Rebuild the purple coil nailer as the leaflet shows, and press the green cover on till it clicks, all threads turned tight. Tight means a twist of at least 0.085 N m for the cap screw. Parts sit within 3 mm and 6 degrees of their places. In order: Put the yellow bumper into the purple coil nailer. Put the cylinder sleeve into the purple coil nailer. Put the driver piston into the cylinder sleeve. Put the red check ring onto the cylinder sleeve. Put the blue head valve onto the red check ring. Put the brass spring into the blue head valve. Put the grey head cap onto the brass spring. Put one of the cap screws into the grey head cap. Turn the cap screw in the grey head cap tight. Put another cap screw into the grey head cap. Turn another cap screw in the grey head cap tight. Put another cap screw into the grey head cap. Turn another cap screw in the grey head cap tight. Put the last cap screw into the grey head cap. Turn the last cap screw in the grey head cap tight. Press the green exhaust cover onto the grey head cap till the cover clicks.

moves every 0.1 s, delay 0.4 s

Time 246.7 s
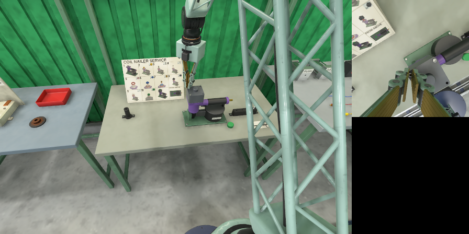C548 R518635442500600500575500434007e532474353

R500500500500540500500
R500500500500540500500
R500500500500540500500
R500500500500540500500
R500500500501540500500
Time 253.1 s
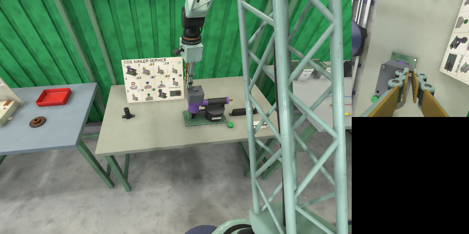C548 R518635442501600500478500598008e532474353

hold
hold
R500501500500507500500
R500501500500515500500
R500501500500517500500
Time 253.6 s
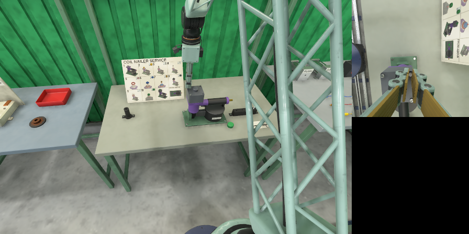C548 R518635442500600500507500600008e532474353

R500501500500517500500
R500501500500518500500
R500501500500518500500
R500501500501517500500
R500501500501516500500
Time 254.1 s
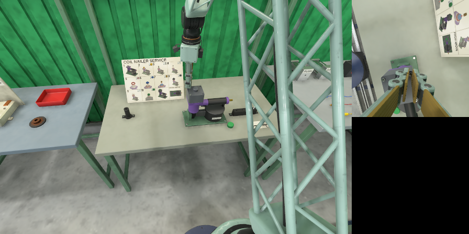C548 R518635442500600500527500596008e532474353

R500501500500510500500
hold
hold
R500501500500500500515
hold
